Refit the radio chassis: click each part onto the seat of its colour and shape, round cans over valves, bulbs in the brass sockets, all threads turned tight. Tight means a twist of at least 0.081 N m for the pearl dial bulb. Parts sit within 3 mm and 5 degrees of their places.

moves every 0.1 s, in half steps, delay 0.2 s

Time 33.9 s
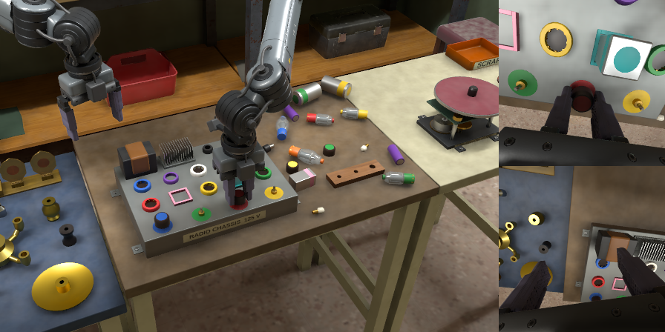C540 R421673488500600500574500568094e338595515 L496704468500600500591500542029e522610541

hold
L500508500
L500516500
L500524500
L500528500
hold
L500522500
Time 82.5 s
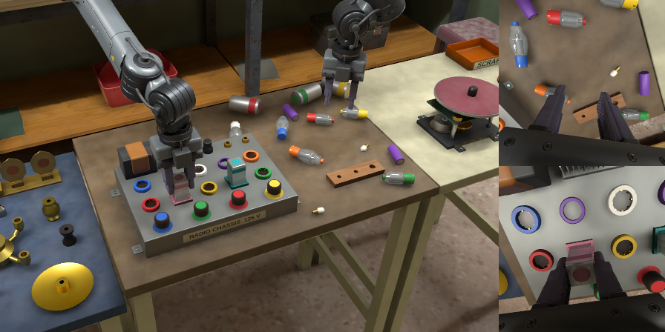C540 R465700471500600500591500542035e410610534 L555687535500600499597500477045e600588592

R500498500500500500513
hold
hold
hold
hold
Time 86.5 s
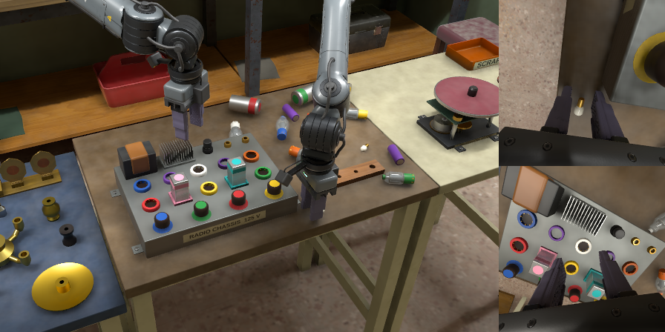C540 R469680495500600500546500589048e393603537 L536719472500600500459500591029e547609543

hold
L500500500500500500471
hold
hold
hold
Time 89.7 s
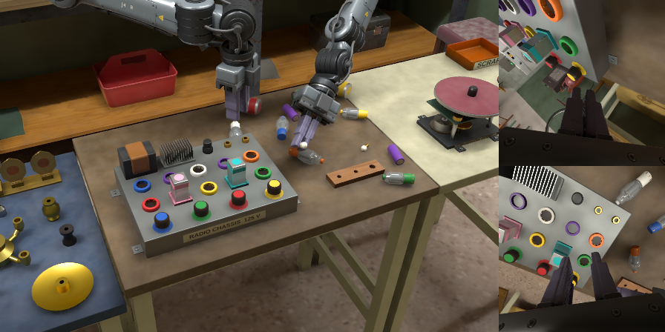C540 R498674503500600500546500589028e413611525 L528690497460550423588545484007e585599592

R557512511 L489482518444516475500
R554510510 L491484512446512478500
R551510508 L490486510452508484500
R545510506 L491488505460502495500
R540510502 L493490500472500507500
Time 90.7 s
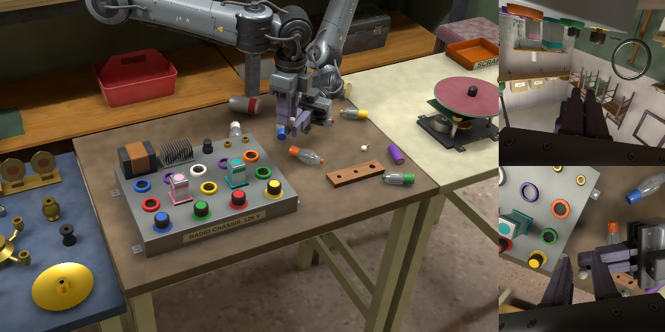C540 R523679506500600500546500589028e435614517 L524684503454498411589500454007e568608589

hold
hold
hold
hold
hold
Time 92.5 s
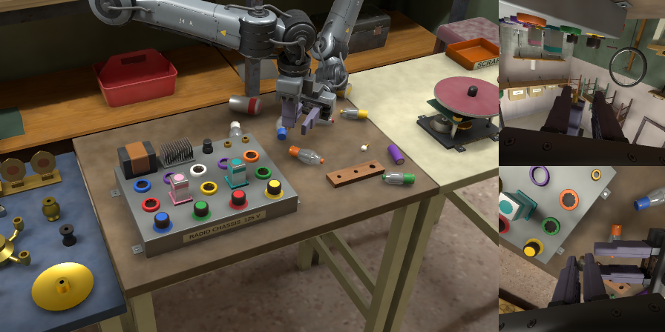C540 R521680504500600500513500599011e434614516 L529686509455513412589499454030e578602594

R458518515501398502500e482498476 L567528540548502468500
R455520519500398500500e479496464 L571530542550504467500
R454520517500400500500e479494456 L571532540550506467500
R454520520501400502500e481490447 L573532539548506468500
R454522520501400502500 L575532538549506469500
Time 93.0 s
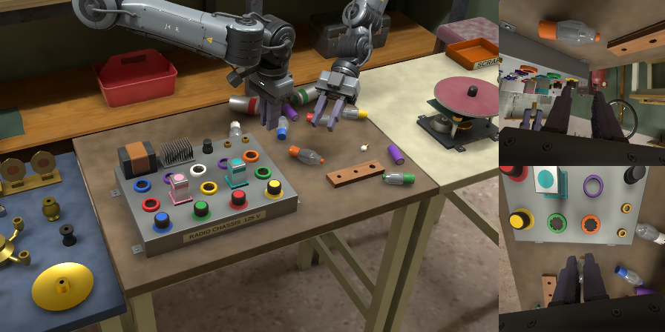C540 R510685508500600499425501566011e428613507 L547694520464563431586494450030e601585596

R452524521501398502500 L575532538551506468500
R454524520503398501500 L574532536551506468500
R456524521503400501500 L570532538550508471500e519492461
R458524520500402500500 L564530535547508473500
R461524520500402500500 L555526528542506476500
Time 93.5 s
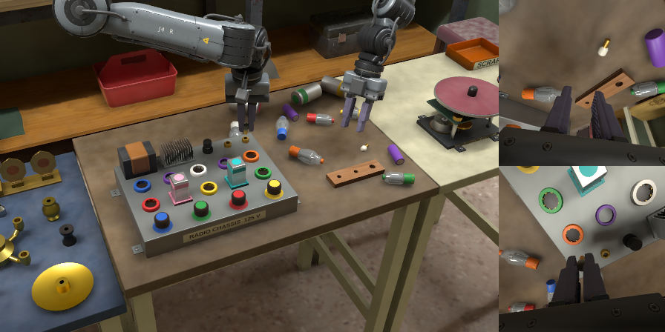C540 R497692514499600500404499474011e425607487 L568703531485595472581495442030e609578590

R466524517500410500500 L540524521534506483500
R476524511502422499500 L528524512525506488500
R485522506503440501500 L516518507516504491500
R490518503501460502500
R498512504500478500500 L501502502
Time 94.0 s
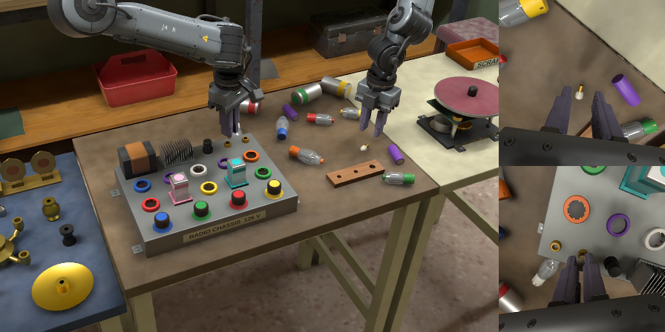C540 R489698518500600500451499413011e431600474 L578709536500600499577499436030e608583581

R501506502
hold
R500500500500500500500
hold
hold
R500502500
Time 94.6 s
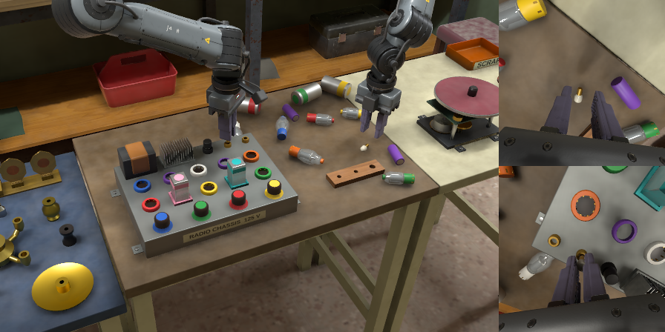C540 R488700518500600499460499408011e433600473 L578709536500600500577500436030e607583580

R499506503
R499508503
R500510500
R499512498
R500510500
hold
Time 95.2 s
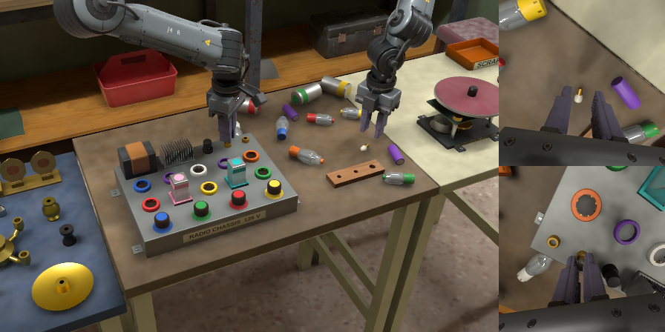C540 R488703518500600500460500408011e433600473 L578709536500600500577500436030e607583580

hold
R500504500499548498500 L501516502
R501504502499596498500 L499530503501502502500
R501504502498612501500 L497536502
R501504502498614501500 L503536501500502500500
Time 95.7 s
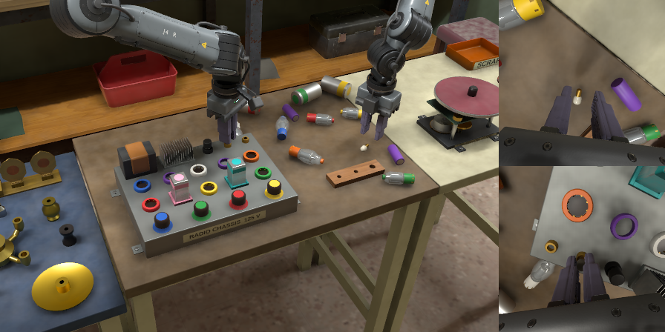C540 R488703518500600500431500428011e427602477 L578713536500600500577500436030e606585579

R501504502500616500500 L501532502
R501504502500616500500 L501522502499500498470
R501504502501614502500 L502512499
R501504502501614502500 L503504501500500500500
R501504502501614502500
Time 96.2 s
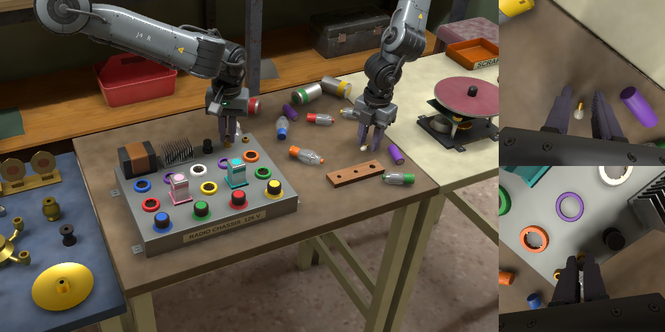C540 R489703518500600500404500528011e414608494 L578720537500600500576500435027e602589577

R501504502501614502500
R501502502503614501500
R501502502503614501500 L500498500
R501502502503616501500
R501502502502616499500
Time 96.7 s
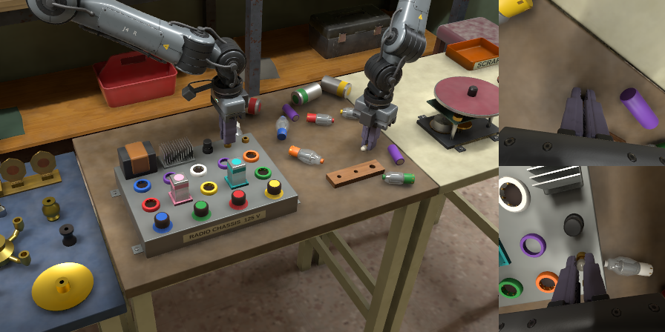C540 R489703518500600499480501598011e407610512 L578720536500600500576500435007e602589577

R501502502502614499500
R501502502503614498500
R503502501503614498500
R503502501502614499500
R503502501501616497500
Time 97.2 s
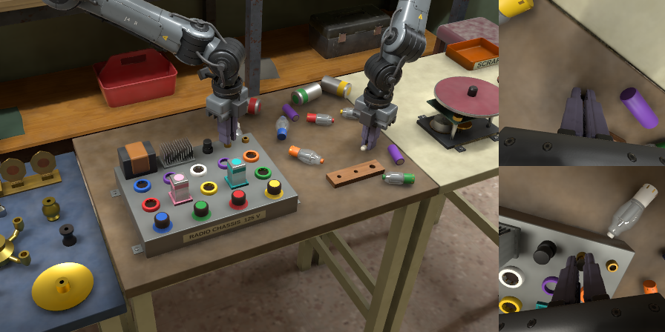C540 R488703518500600500578501563011e408610529 L578720537500600500576500435007e602589577

R503502501501614497500
R503502501501614497500
R503502501501616497500
R502502499501616497500
R502502499499614498500e562474575
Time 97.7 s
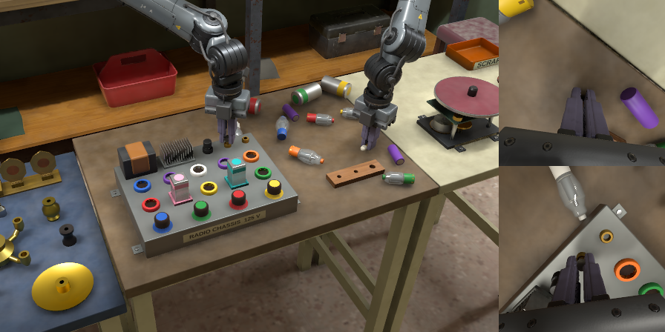C540 R488703518499600500592501460011e418607549 L578720537500600500576500435007e602589577

R500502500499614498500e551476556
R500502500499614498500e528484532
R500500500497614499500e505496509
R500500500497614499500e499500503
R500500500497614499500e498500501
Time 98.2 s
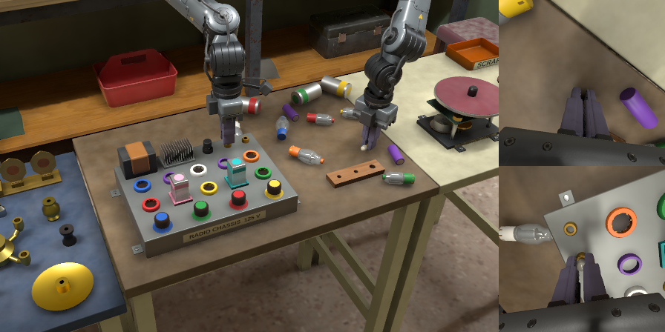C540 R488703518500600500506500400011e429603561 L578720537500600500576500435007e602589577

R500500500498606501500e503498501
R500500500500564500500
R500500500498522501500
hold
hold
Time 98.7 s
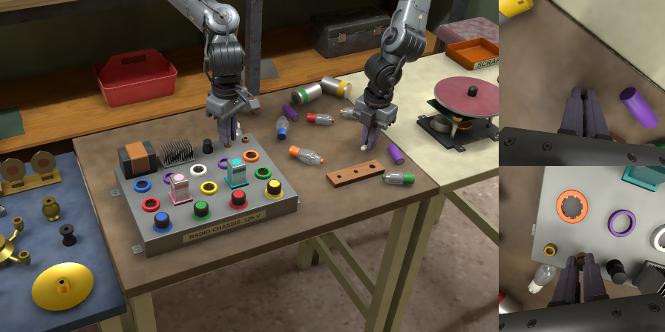C540 R488703518500600500438500421011e430602562 L578720537500600500576500435007e602589577

R498500501500500500510
R498500501500500500509
hold
hold
R500500500498492501500e490508487
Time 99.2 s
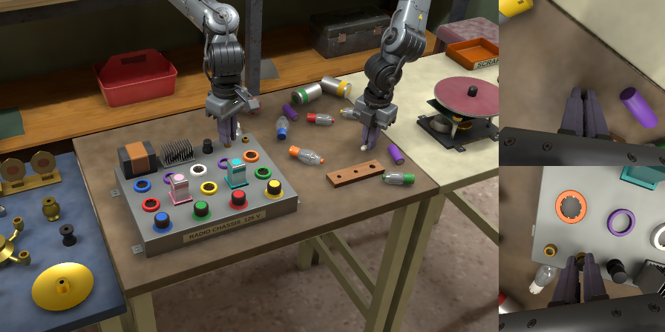C540 R488703519501600500438501421021e430602562 L578720537500600500576500435007e602589577

R501500497498452501500e464518465
R501498497500408500500
R499498498500390500500e438524432
R500500500500388500500
R500502500500388500500
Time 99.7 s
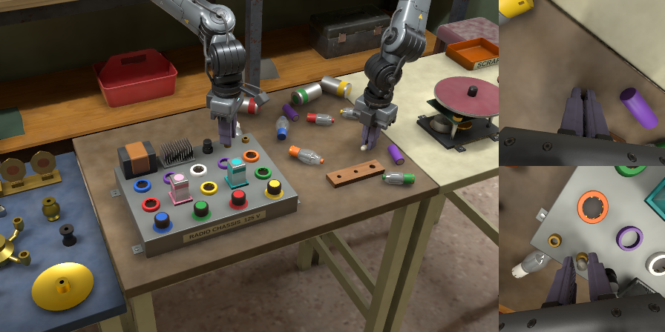C540 R489703518500600499492499400020e419606551 L578720537500600500576500435007e602589577

R502500499502388499500e457512430
R502500499502388499500
R499500498500388500500
R501500502500388500500
R503500501502390499500
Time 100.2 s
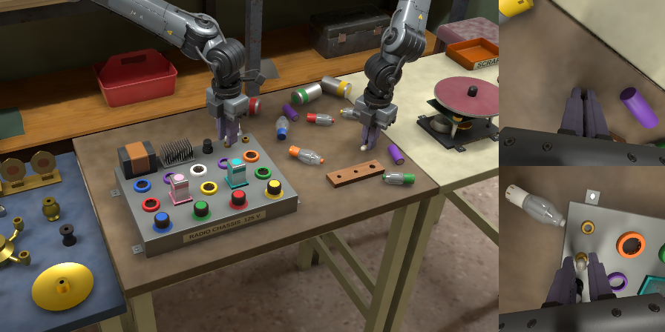C540 R488703518500600499585500448020e408609532 L578720537500600500576500435007e602589577

R502500499503390501500e493500440
R502498499501388502500
R502500499500388500500
R502500503502390499500
R501500502503390501500
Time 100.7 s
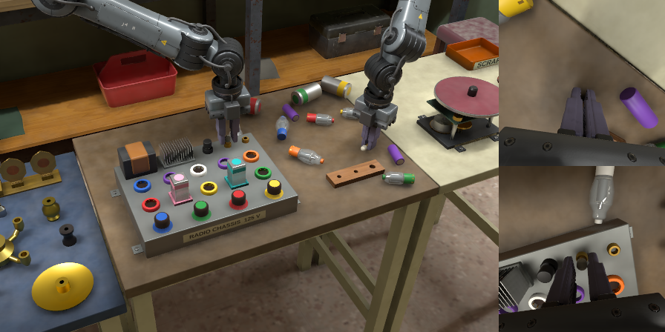C540 R489703518500600499586500551020e407610514 L578720536500600500576500435007e602589577

R502500499502390499500
R502500499500388500500e525496435
R498500501501388502500
R501500502501388502500
R501500502500388500500e543486434
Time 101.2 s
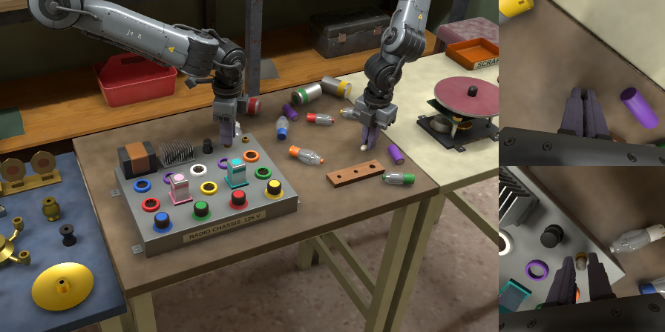C540 R489703518500600500495500600020e412609497 L578720537500600500576500435007e602589577

R500500500502390499500
R500500500501390502500
R501500502501390502500
R501500502500388500500e560474444
R499500498500388500500
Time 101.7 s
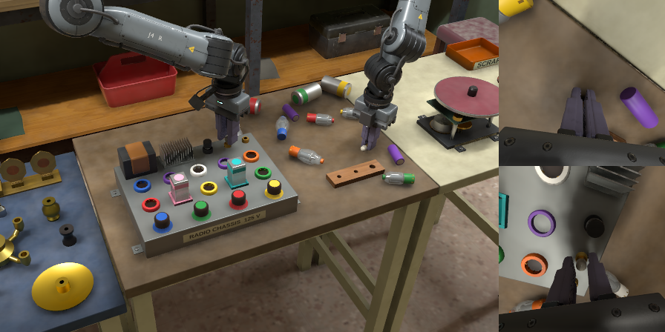C540 R489703519500600500409500542020e425604480 L578720537500600500576500435007e602589577

R499500498501388502500
R500500500501388502500
R501500502500388500500
R500498500500388500500
R500498500501398502480e547474482
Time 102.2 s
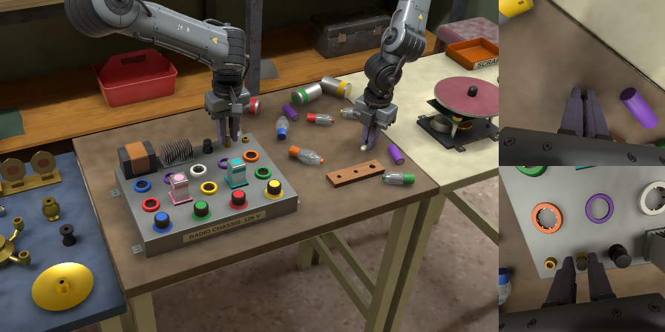C540 R488703518500600499421500438020e443595468 L578720537500600500576500435007e602589577

R500500500501438502500
R498502501500478500500
R500500500
hold
hold
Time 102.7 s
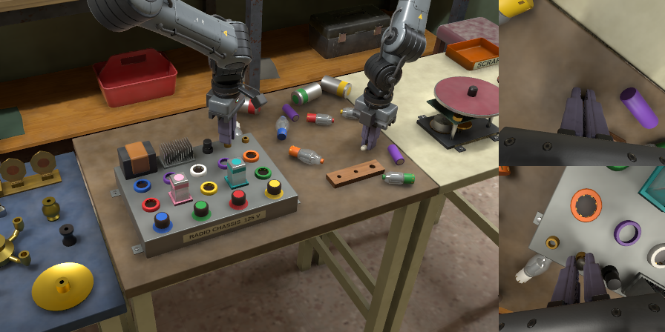C540 R488703518500600499461499408012e450591466 L578720537500600500576500435007e602589577

R501500502500550500500
R501500502500598500500
R501500502502612499500
R501500502502614499500
R501500502500614500500
R503500501500612500500
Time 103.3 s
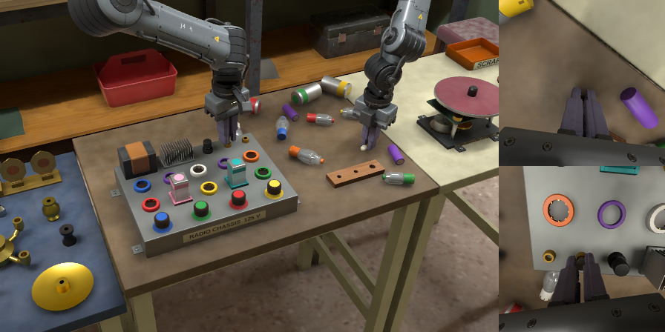C540 R488703518500600500411500454012e435599472 L578720537500600500576500435007e602589577

R503500501500612500500
R503500501500614500500
R503500501500612500500
R503500501500612500500
R503500501500612500500
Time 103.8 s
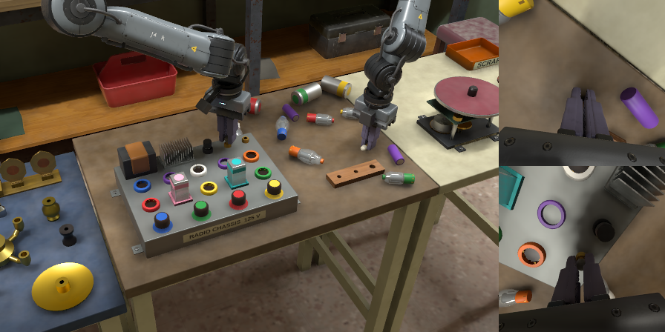C540 R489703518500600500419500558012e419606487 L578720537500600500576500435007e602589577

R501500502500612500500
R500500500502612499500
R500500500502612499500
R500500500500612500500e480506558
R500500500500612500500
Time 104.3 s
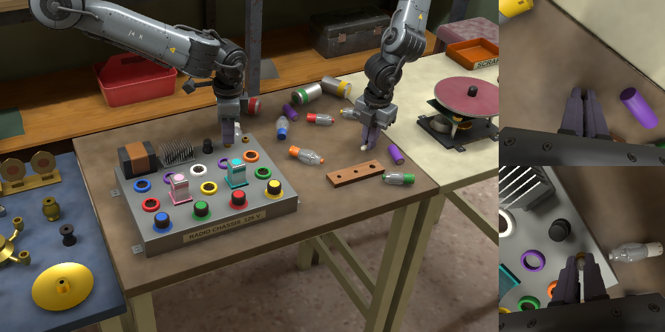C540 R489703518500600501514499599012e409609505 L578720537500600500576500435007e602589577

R500500500500612500500
R500500500500612500500
R500500500500612500500
R500500500502612499500
R500500500502612499500e514498564
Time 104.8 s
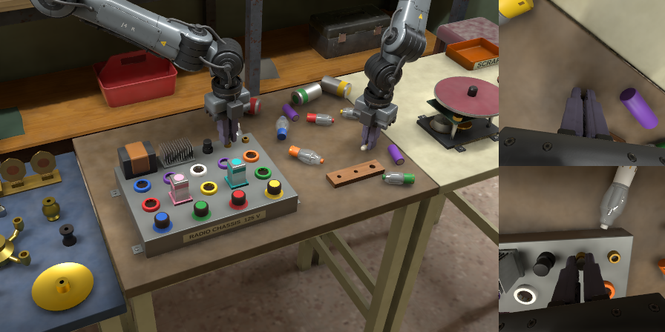C540 R489703518501600499594500533012e406610522 L578720537500600500576500435007e602589577

R501500502500612500500
R501500502500612500500
R501500502502612499500e531494570
R501500502500616500500
R501500502500616500500
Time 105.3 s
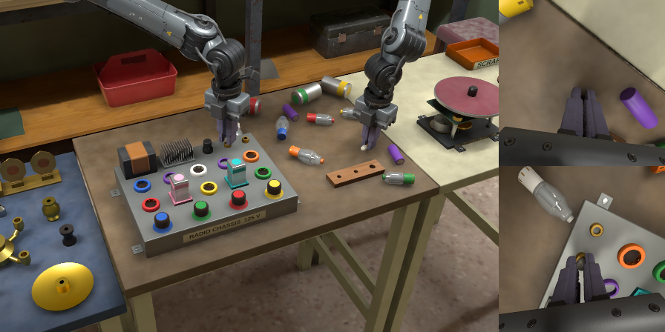C540 R488703518500600500574500433012e412609540 L578720537500600500576500435007e602589577

R503500501500614500500e555482572
R503500501498614501500
R501500502498616501500e566476561
R501500502500608500500e542484536
R501500502500566500500e515496510
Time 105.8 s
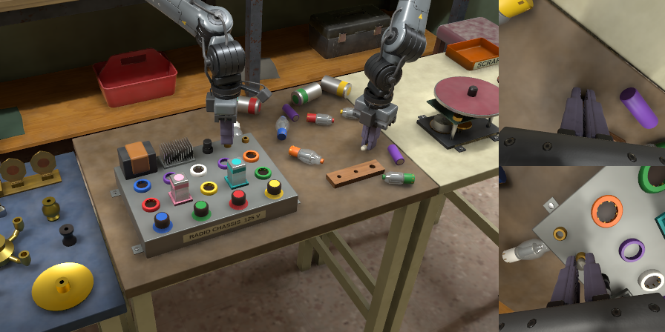C540 R488703518500600500474500403012e427603559 L578720537500600500576500435007e602589577

R501500502500524500500
hold
hold
R503500501500548500500e504500500
R503500501500590500500e504500500
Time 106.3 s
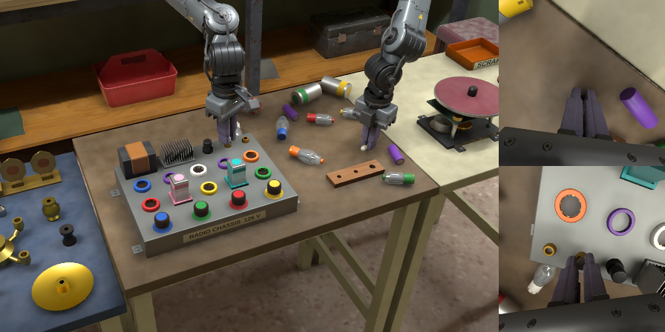C540 R488703518500600500439500421011e429603561 L578720536500600500576500435007e602589577

R503500501500564500500e503500501
R500500500500524500500
hold
hold
R500500500500502500516 L495472499
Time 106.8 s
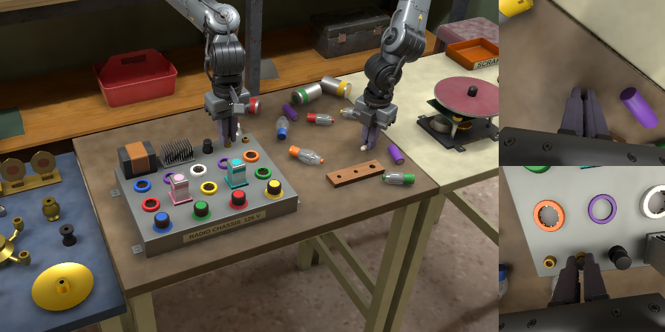C540 R488703518500600500412500453011e429603561 L578720537500600500576500435007e602589577

L487442494498500501500
L472438484490498506500
L452446472477494513500e522470526
L433454465464492521500
L425458458453490527500
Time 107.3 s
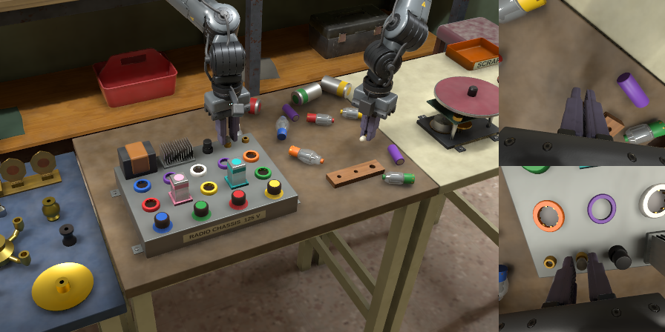C540 R488703518500600500411500454027e429603561 L573709534497600494577499436007e608583582

R501500502 L423462454446490531500
R500498500 L424464452446490534500
R502482499500494500500 L425466453444492535500
R503466498500486500500e492498502 L425466453444492535500
R506464499500464500500e488504491 L427468454444492535500
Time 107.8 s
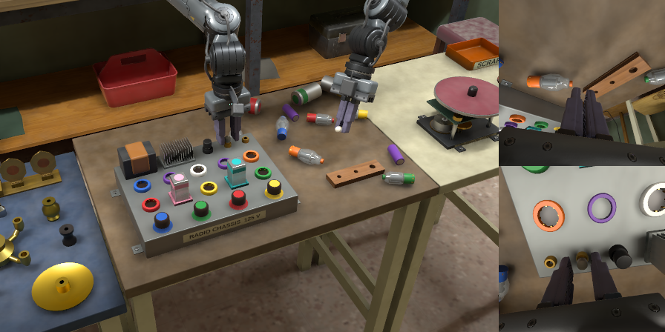C540 R488703518500600500411500454027e428603561 L553697521473582450584494445007e604583592

R511470496500442500500e474516467 L431470457445494536500
R516472491500422500500e462526439 L432472458445496536500
R520472491500410500500e460530419 L437472458447496535500
R523474491500404500500e465528412 L445474465452498532500
R525476490500402500500e473522414 L455478470456500528500
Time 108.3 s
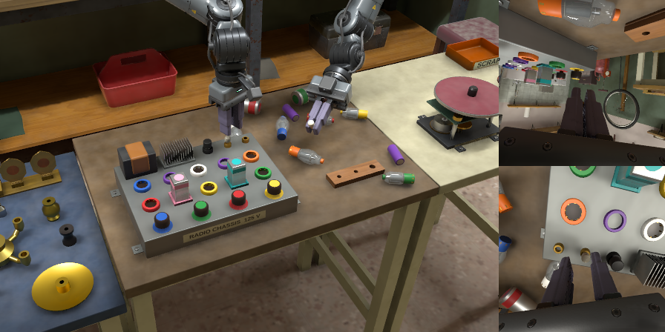C540 R492693517500600499447500416027e421607549 L533689509456534417588497453007e586599593

R526478489500404500500e481516423 L470484476464500521500
R527482491503404501500e488510435 L479488484472500516500
R528482493503404501500e494506450 L491494492484500509500
R527482491502404499500
R530484492502404499500
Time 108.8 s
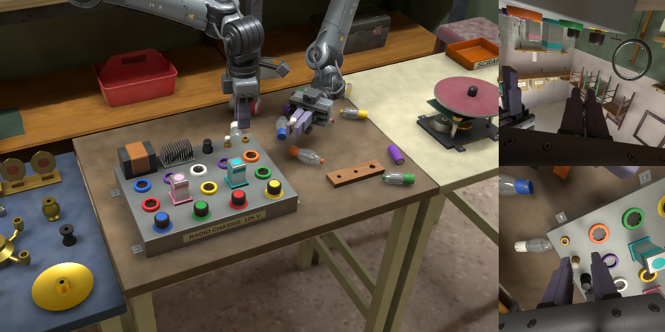C540 R499687515499600500537500407027e416612528 L524684503454494412589500454007e564609586

R529486490500402500500 L501500502
R529486490500402500500
R529486490502404499500
R531486489502404499500
R531488489502404499500
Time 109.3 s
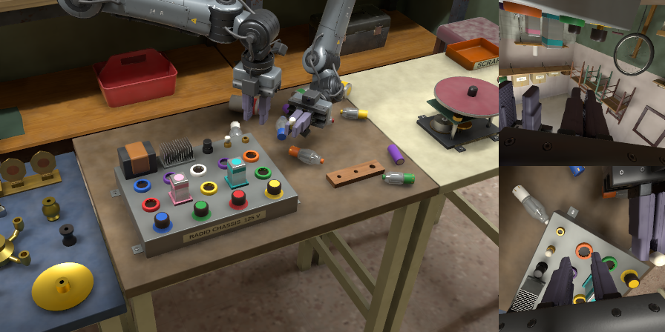C540 R506683512500600499597500476027e419613521 L524684502454493412589500454007e564609586

R532488488500404500500
R532490488500406500500
R530492487500414500500
R527494491500426500500
R525494490500442500500
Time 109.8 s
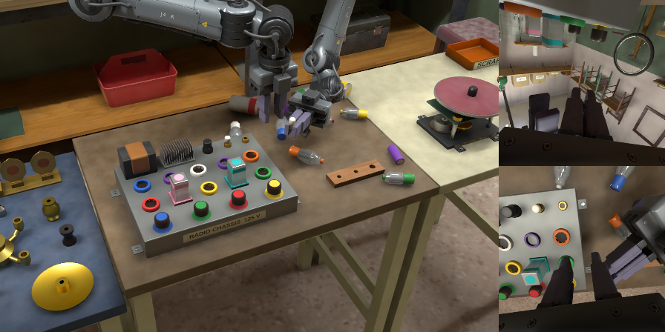C540 R515680509500600500578500563027e427613519 L524684502454493412589500454007e564609586

R522496490500458500500
R529500486500478500500
R535502484500494500473
R526502489
hold
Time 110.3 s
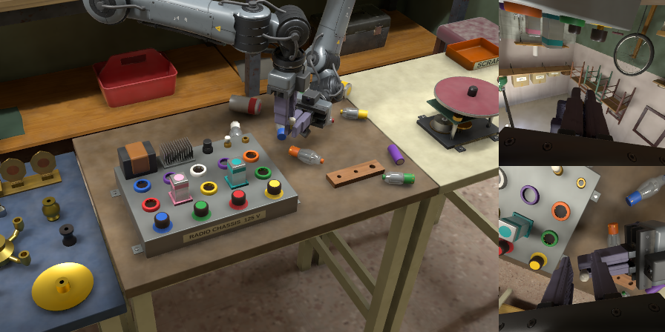C540 R523679505500600500545500589027e435613517 L524684503454493412589500454007e564609586

hold
hold
R500500500
hold
hold
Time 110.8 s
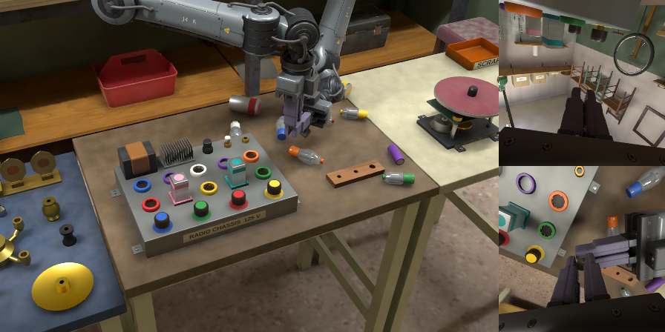C540 R525679504500600500546500589011e437613517 L524684503454493412589500454007e564609586

L499500498500500500515
hold
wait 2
L500500500
hold
R496500498500492500500 L505500509503500498518
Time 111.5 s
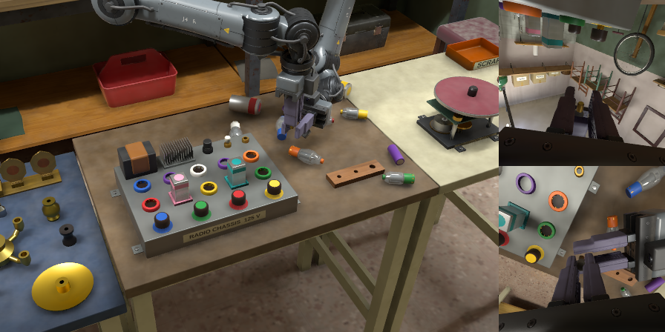C540 R525679505500600500546500589011e437613517 L524684502454493412589500454022e564609586

R494502494500478500500 L513502523507500496500
R489504497501454502500 L527508531517500493500
R481508504501428502500 L539514528529498490500
R476512511500412500500 L553518527542498489500
R472514516500404500500 L564522530552498491500
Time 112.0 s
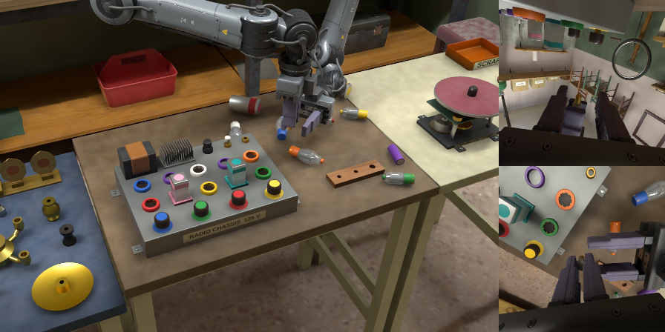C540 R523680504500600500521500598011e435613516 L528685507454503411589501454040e575604592

R471518521502400499500 L574526529555496491500
R468520525501398502500e493498467 L578528527555494491500e584438505
R466520524501398502500e496496454 L578528527555490491500e571440498
R468520525500400500500e495492447 L581526525555488491500
R468520528500400500500e498488441 L581528527555486491500
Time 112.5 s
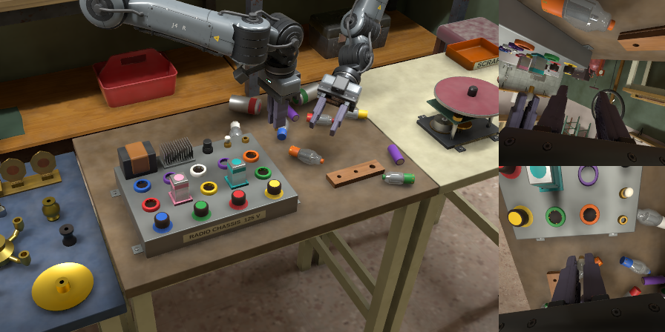C540 R515685510500600500432500573011e432613507 L547692515460550423591515462040e599587596

R468522528501398502500 L582528526554484490500
R468524525501398502500 L584528525553484488500
R469524527503400501500 L583526524552482486500
R471524526503400501500 L579526524552480486500
R472526523500402500500 L576526523551478484500
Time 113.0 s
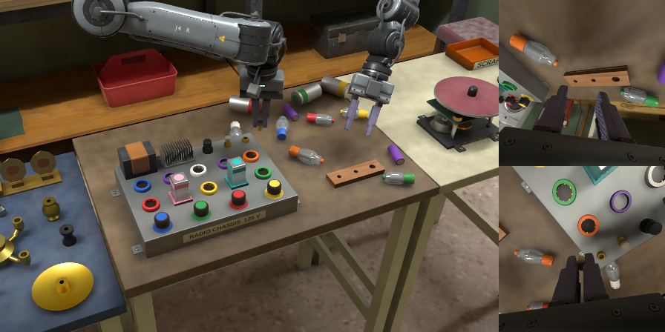C540 R506691517500600499401500483011e434608489 L570700523477586454597519486040e609578592

R479524519500410500500 L569526520546478483500
R484522516502422499500 L558524517539480484500
R490520510502442499500 L543524514532482488500
R494518506500460500500 L528522509523484491500
R499514503500478500500 L515516505513488495500
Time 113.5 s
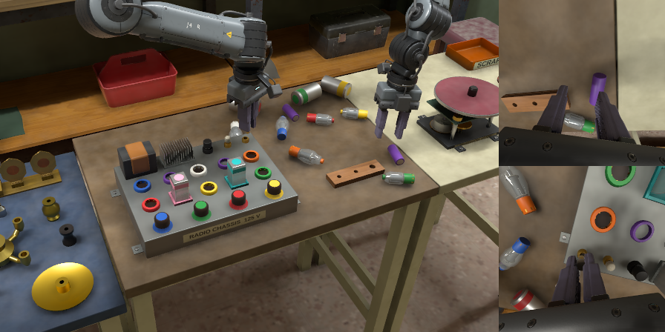C540 R499698523500600500447500415011e441602478 L589706529496600492599505512040e609581582

R500506500500492500500 L506508503
L500502500502500499500
hold
L499500498
R500504500
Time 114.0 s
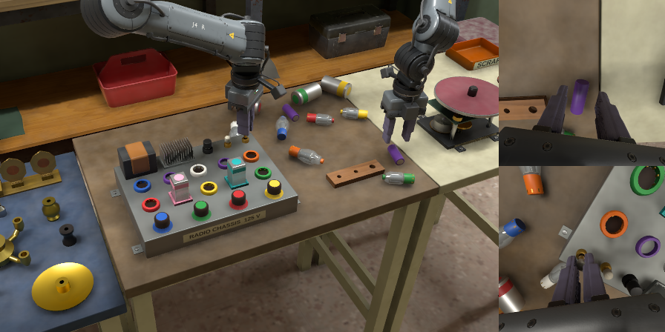C540 R499700523500600500461500408011e443601477 L592709530500600500598500519040e607584579

R500510500
R499514503
R498514501
R500508500
R498506501
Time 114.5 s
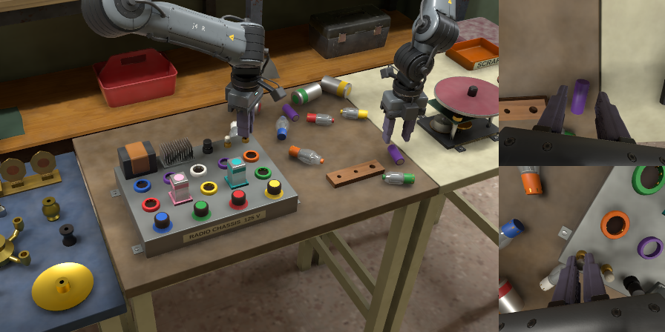C540 R499702523500600499460499408011e444601478 L592709529500600500598500518040e607584579

hold
hold
R499506503500548500500 L501516502
R499504503500598500500 L499530503
R499504503501614497500 L498536504
R501504502501614497500 L500534500
